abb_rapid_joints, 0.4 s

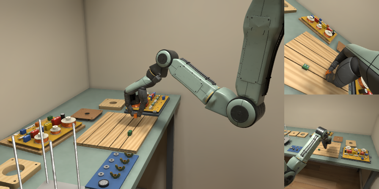R joints 17 -2 121 13 -83 -18, 528 -71 79, 1 0 -100, 100 6 1, 0, tips 19 43 148, 22 70 150, 8 54 76, -13 52 67. Torso joints 669. Camera 57 906 503, 39 -87 -30, -91 -41 -1
MoveAbsJ [16.9,-2.2,121.1,12.5,-83.3,-18.1], vmax, fine, tool0;
g_MoveTo 0.0;
Set_thumb [19.3,43.0,148.4];
Set_index [21.8,69.8,150.4];
Set_middle [8.3,53.8,75.8];
Set_ring [-13.3,51.8,67.4];
Set_torso [669.5];

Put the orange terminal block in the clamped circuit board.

MoveAbsJ [29.2,3.2,118.5,19.2,-88.7,-27.2], vmax, fine, tool0;
Set_thumb [20.5,53.6,145.1];
Set_index [23.4,59.2,146.9];
Set_middle [8.3,53.8,75.6];
Set_ring [-13.3,52.1,67.4];
